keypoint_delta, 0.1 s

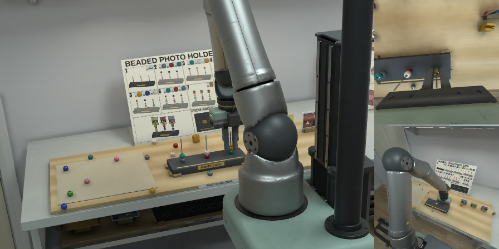R 90 621 1426, 0 100 0, 97 0 25, 15. Base. Camera 682, -2 36 93, 100 6 0

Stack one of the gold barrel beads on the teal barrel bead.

R500500500487500497513500504
